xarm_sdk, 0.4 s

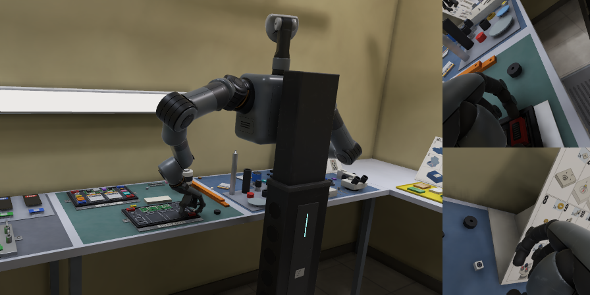R 423 -505 98, -1 -1 -100, 78 -62 0, 16, tips 17 23 108, 26 69 109, 6 44 75, -13 40 67. L 174 273 13, -1 1 -100, -22 98 1, 19, tips 16 -22 108, 26 -68 108, 6 -45 64, -14 -43 56. Base. Camera -1025 972 588, 81 -55 -21, -55 -83 8
right.set_servo_cartesian([422.6, -505.1, 97.8, -179.9, 0.5, 51.7])
right.set_gripper_position(144)
right.move_thumb(17.0, 23.4, 107.8)
right.move_index(25.9, 68.6, 108.8)
right.move_middle(5.6, 43.9, 74.9)
right.move_ring(-13.1, 40.1, 66.6)
left.set_servo_cartesian([173.8, 273.4, 13.4, 179.6, -0.3, -167.5])
left.set_gripper_position(164)
left.move_thumb(16.4, -21.7, 107.7)
left.move_index(25.9, -68.2, 108.3)
left.move_middle(5.6, -45.2, 63.6)
left.move_ring(-13.5, -42.6, 56.3)
base.move(0.0, 0.0, 0.0)

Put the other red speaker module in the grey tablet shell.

right.set_servo_cartesian([422.6, -505.3, 97.7, -179.9, 0.5, 51.7])
right.set_gripper_position(147)
right.move_thumb(17.0, 23.1, 107.8)
right.move_index(25.7, 69.3, 108.9)
right.move_middle(5.6, 43.9, 75.0)
right.move_ring(-13.1, 40.1, 66.7)
left.set_servo_cartesian([182.2, 273.2, 26.8, 179.6, -0.3, -165.5])
left.set_gripper_position(187)
left.move_thumb(16.4, -21.1, 107.7)
left.move_index(26.0, -73.0, 109.4)
left.move_middle(5.6, -44.7, 65.0)
left.move_ring(-13.4, -42.2, 56.7)
